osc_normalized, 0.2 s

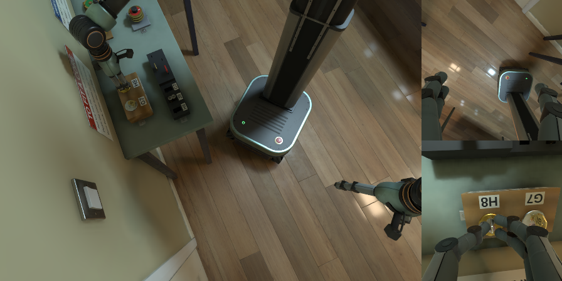R 453 -493 78, 5 6 -100, 60 80 8, 6, tips 0 -11 146, 12 11 146, -12 12 146. L 471 326 221, 0 0 -100, 0 -100 0, 126, tips 0 75 145, 12 -74 147, -12 -74 147. Base. Camera 668 32 863, -21 -18 -96, -49 87 -5

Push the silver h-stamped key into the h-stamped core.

[-0.007, 0.016, 0.178, 0.000, 0.000, 0.000, 0.28, 0.000, -0.108, -0.006, 0.000, 0.113, 0.000, 0.000, 0.106, 0.000, 0.000, 0.000, 0.000, 0.000, 0.000, 0.000, -1.00, 0.000, 0.000, 0.000, 0.000, 0.000, 0.000, 0.000, 0.000, 0.000, 0.000, 0.000, 0.000]
